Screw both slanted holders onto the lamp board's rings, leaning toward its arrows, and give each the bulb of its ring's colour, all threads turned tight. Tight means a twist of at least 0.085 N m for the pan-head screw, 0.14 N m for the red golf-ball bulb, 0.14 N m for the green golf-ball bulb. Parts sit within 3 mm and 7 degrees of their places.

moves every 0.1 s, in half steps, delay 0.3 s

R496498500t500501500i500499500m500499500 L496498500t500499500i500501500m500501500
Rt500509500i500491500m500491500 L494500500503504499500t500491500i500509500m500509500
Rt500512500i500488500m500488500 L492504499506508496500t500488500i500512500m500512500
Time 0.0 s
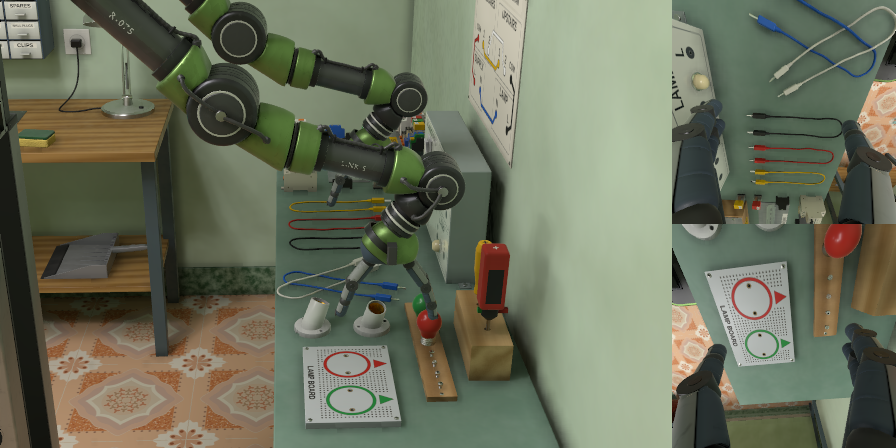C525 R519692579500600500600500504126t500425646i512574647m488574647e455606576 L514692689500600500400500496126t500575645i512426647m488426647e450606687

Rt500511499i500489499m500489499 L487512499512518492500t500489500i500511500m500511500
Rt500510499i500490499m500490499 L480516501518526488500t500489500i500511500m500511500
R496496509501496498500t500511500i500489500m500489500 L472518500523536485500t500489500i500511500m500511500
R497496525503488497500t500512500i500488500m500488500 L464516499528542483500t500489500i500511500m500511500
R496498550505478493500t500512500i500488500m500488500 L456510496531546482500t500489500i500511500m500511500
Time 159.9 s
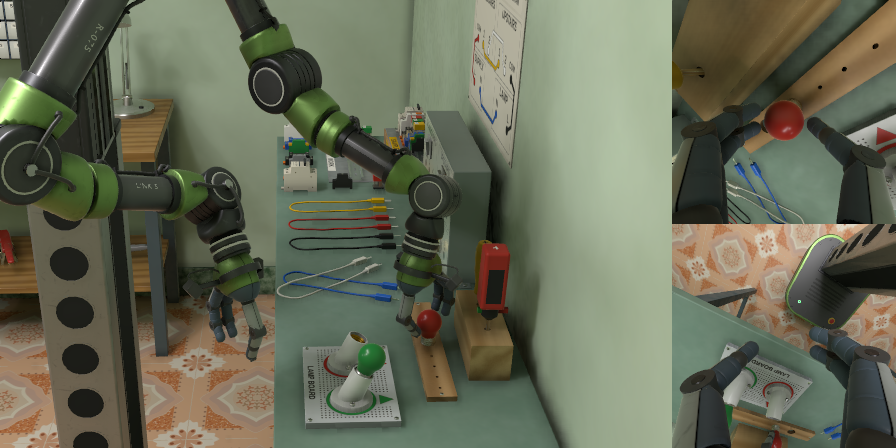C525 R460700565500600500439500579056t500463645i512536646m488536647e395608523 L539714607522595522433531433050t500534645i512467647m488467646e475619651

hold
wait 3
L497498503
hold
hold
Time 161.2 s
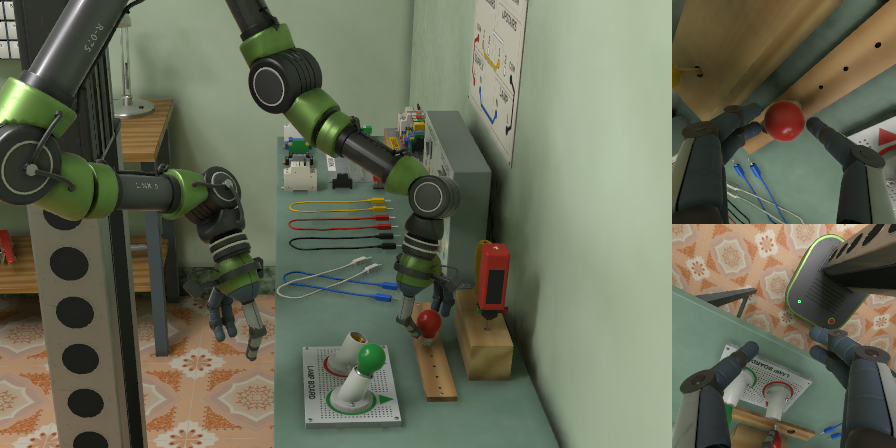C525 R460700565500600500439500579056t500463645i512536646m488536647e394608523 L539714608522595522433531433045t500532645i512469647m488470647e474619651

Lt500501500i500501500m500505500
Lt500497499i500503499m500502499
Lt500493498i500506498m500504499
Lt500487497i500508498m500506498
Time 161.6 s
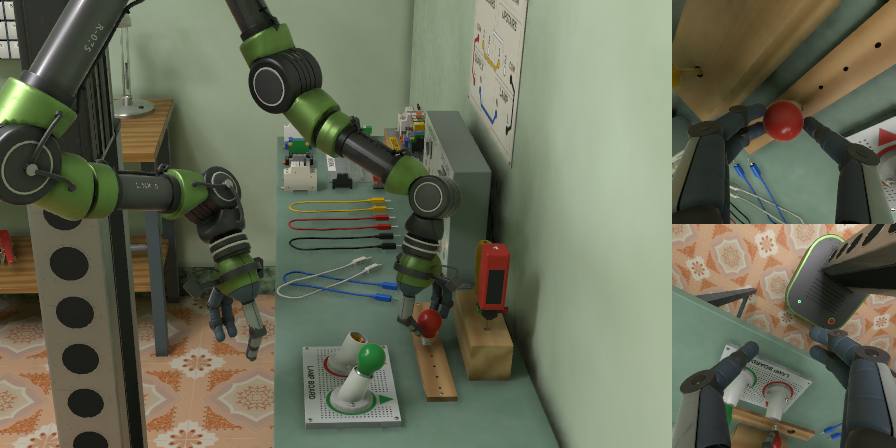C525 R460700565500600500439500579056t500463645i512536646m488536647e394608523 L539714607522595522433531433039t500529646i512472647m488473647e474619651

Lt500488497i500508498m500507498
L499496502i500509498m500508498
L497480501
L494460500
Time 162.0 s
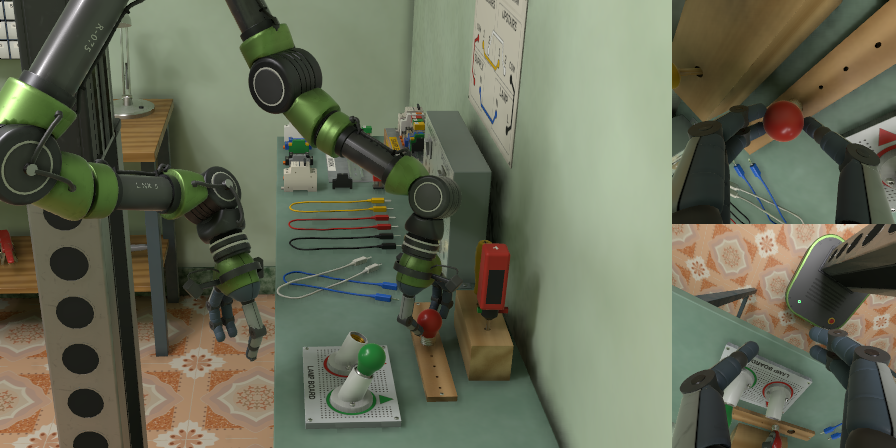C525 R460700565500600500439500579056t500463645i512536646m488536647e394608523 L539714608522595522433531433037t500528645i512473647m488474646e474619651

L476446484
L455440467500498500500
L444446457505482504500
L443456454507462509500
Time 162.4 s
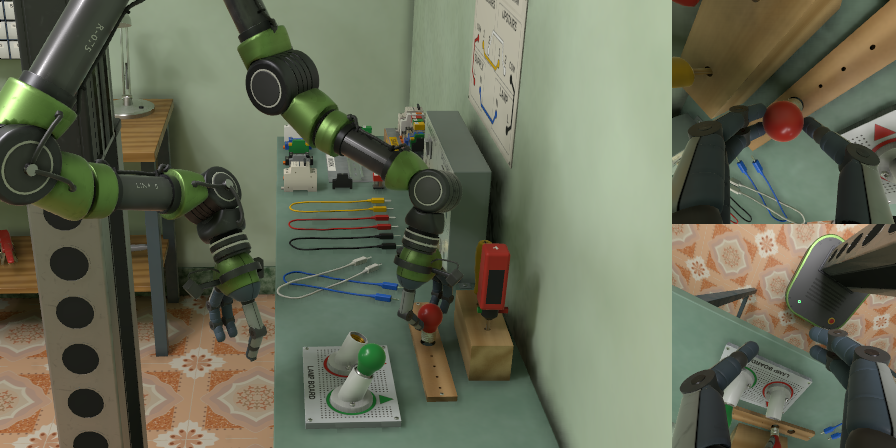C525 R460700565500600500439500579056t500463645i512536646m488536647e394608523 L538709607522595522433531433037t500528645i512473647m488474646e471621653

L453468460511440515500
L462476466514426518500
L465480469515416521500
L465478469515412521500
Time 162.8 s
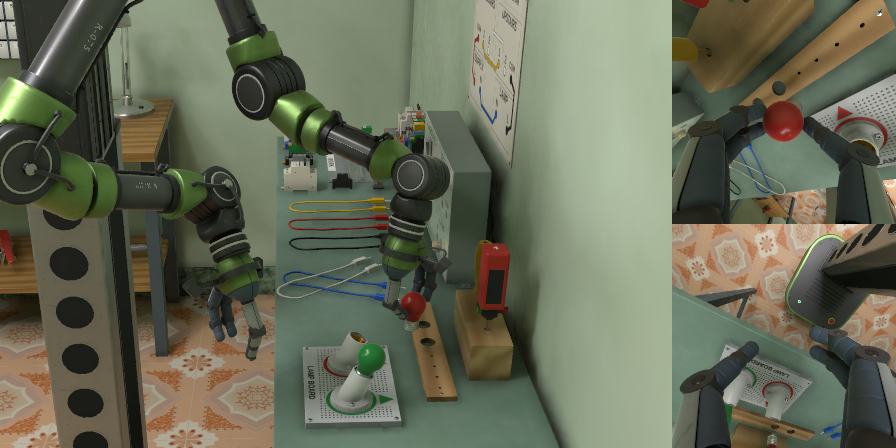C525 R460700565500600500439500579056t500463645i512536646m488536647e394608523 L529700599513595529445531422037t500528645i512473647m488474646e467622651

L463478469515412521500
L462478470515412521500
L464482476517414522500
L471486480515414521500
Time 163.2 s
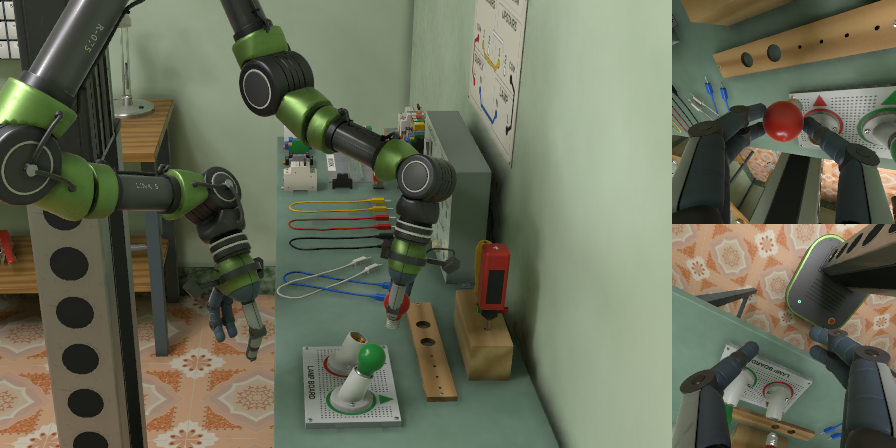C525 R460700565500600500439500579056t500463645i512536646m488536647e395608523 L522697593484591537486535407037t500528645i512473647m488474646e472618645

L480494486514420520500
L486500492512430518500
L488508498510450513500
L489514502506470507500
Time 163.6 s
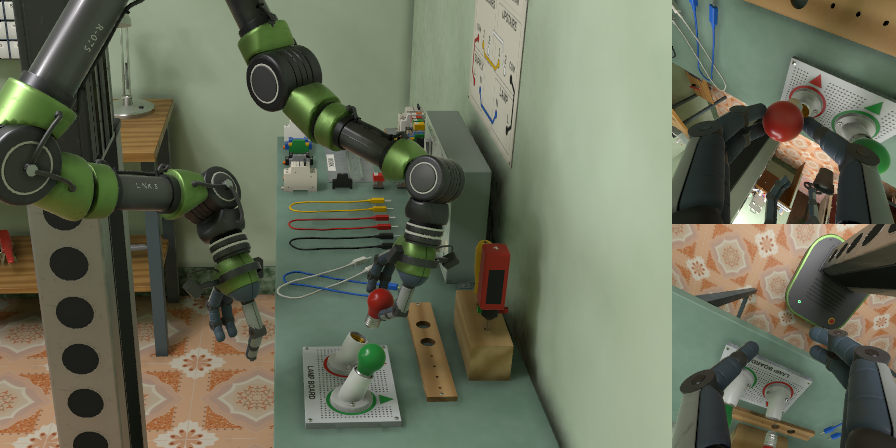C525 R460700565500600500439500579056t500463645i512536646m488536647e395608523 L517694589454584530528545415037t500528645i512473647m488474646e475615643

L491512501503486503500
hold
L497500501500498500500
hold
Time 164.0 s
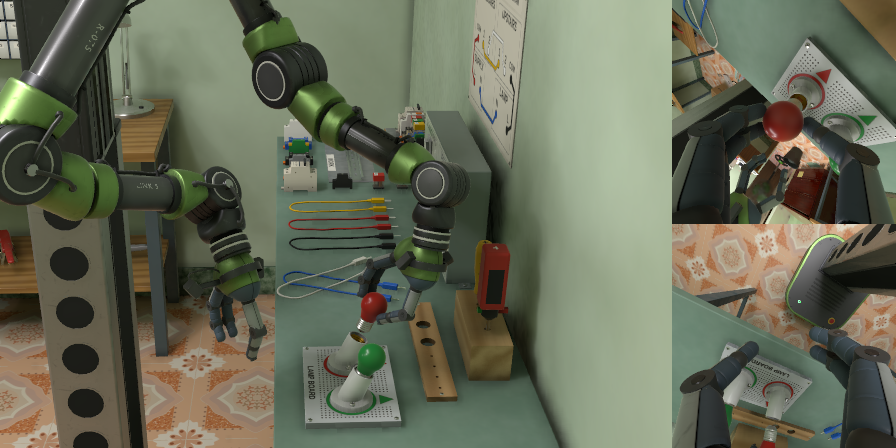C525 R460700565500600500439500579056t500463645i512536646m488536647e395608523 L515696589443580521544551426037t500528645i512473647m488474646e477614643

hold
L495506502t500488497i500510498m500509498
L493514502
L491518501i500511497
L491518501t500487496m500510497
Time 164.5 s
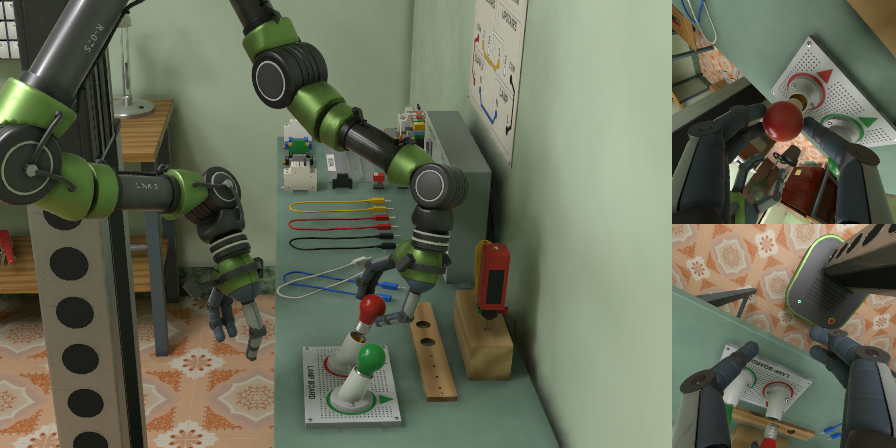C525 R460700565500600500439500579056t500463645i512536646m488536647e395608523 L515697588443579521544551426037t500528645i512473647m488474646e477614643

L491516501
L491514501
L493510502
L493508502498504499500
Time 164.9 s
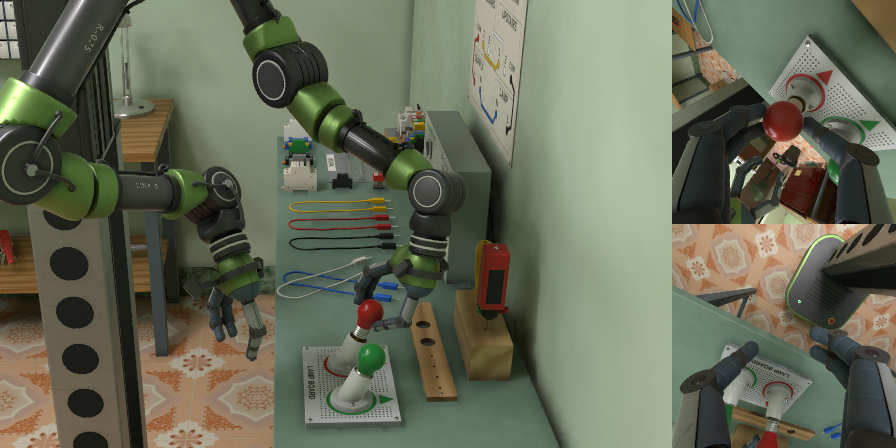C525 R460700565500600500439500579056t500463645i512536646m488536647e395608523 L514700588443579521544551426037t500527645i512473647m488474646e477613642

L493504502488526498500
L492500503477552498500
L492500503463584496500i500509498m500508498
L492500505454606497500
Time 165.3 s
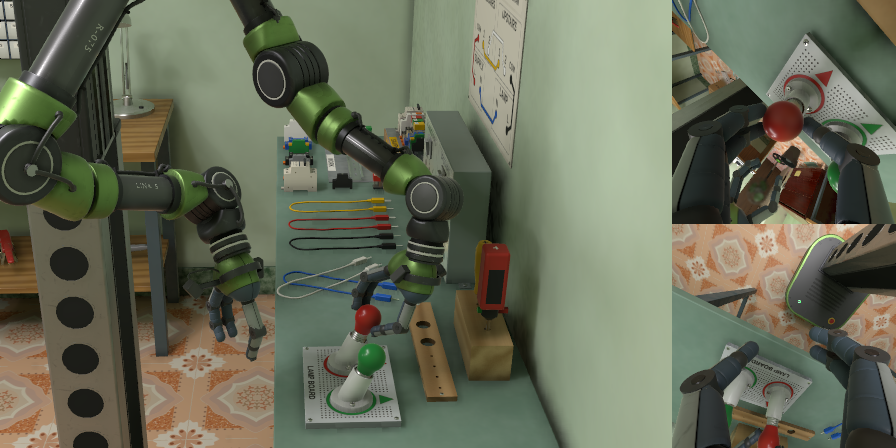C525 R460700565500600500439500579056t500463645i512536646m488536647e395608523 L513702588444580521543550425037t500528645i512474646m488475646e477613641

L492500505448620497500
L493500508443624497500
L493500508443626497500
L495500509443626497500
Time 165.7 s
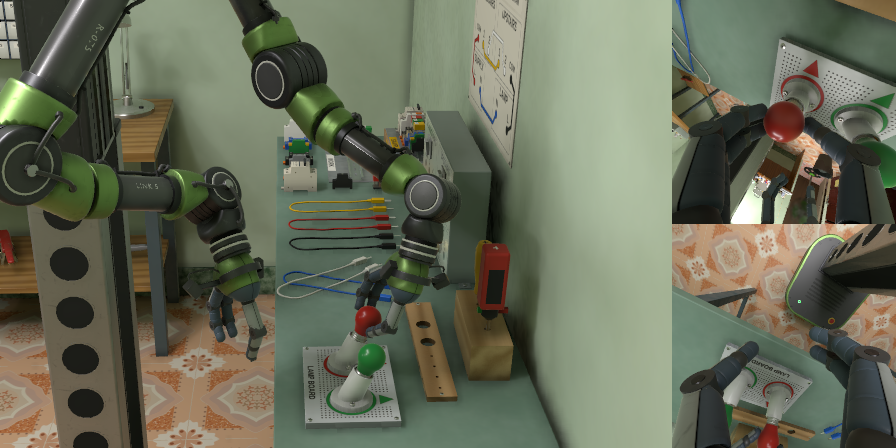C525 R460700565500600500439500579056t500463645i512536646m488536647e395608523 L512702588458586528500531405037t500529645i512474646m488475646e476614642

L496502509444626495500
L496502509444626495500
L498502510446626496500
L500504511446626496500
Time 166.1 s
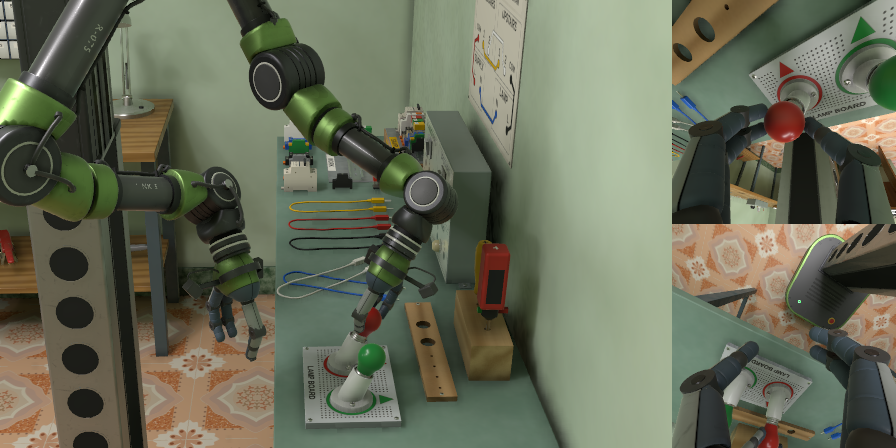C525 R460700565500600500439500579056t500463645i512536646m488536647e395608523 L512702588480596521433502426037t500529645i512474646m488475646e475615643

L501504509448626497500
L503504508446626496500
L503504508446626496500
L504504506446626496500
